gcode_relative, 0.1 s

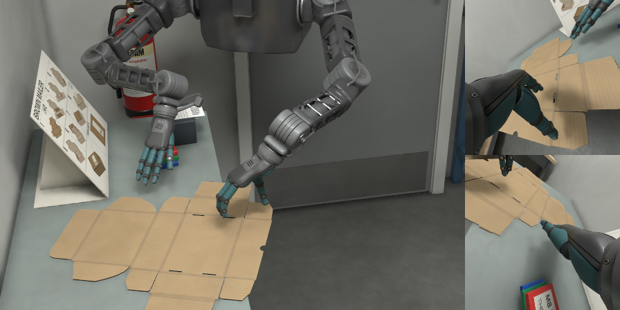R 586 -86 847, -2 -5 -100, 100 -1 -2, 29, tips 56 104 74, 26 142 99, 5 153 102, -18 145 97. L 732 181 867, 4 -5 -100, -59 81 -7, 94, tips 15 9 124, 21 -98 127, 4 -102 126, -13 -103 122. Base. Camera 2157 675 1897, -81 -29 -51, -31 95 -5

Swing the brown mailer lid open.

T1 G91 G1 X-7.1 Y-10.0 Z-2.9 A0.8 B-3.6 C1.8 S28.3
